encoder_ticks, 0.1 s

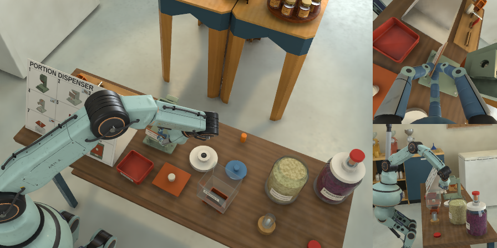R joints 41 50 70 37 88 -56, 443 -235 102, -1 70 -72, 100 1 0, 0, tips 0 -10 147, 6 3 146, -6 4 146. Torso joints 210. Base. Camera -179 -622 1203, 53 24 -82, 44 -90 2
2512,2612,2849,2474,3048,1408,0,0,-10,147,6,3,146,-6,4,146,210,0,0,2048

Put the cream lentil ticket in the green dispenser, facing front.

2510,2615,2851,2474,3041,1407,0,0,4,139,-4,-7,138,5,-8,137,210,0,0,2048
